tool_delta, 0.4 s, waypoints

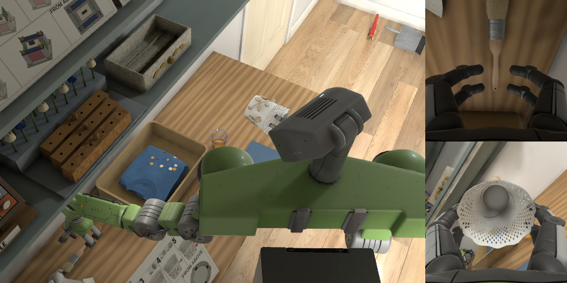R 286 1337 1152, -81 -14 56, 30 73 61, 112, tips 19 -64 147, 18 64 147, -18 64 147, -18 -62 147. L -407 1558 780, 2 100 1, -86 1 50, 40, tips 19 28 131, 18 -28 131, -18 -28 131, -18 28 131. Base. Camera 1606, 2 78 62, 100 -3 0

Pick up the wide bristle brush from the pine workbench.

R501500499501501500485t499527503i502457501m502457501r502536501 L500501503499501500499t500500500i500501500m500501500r500500500
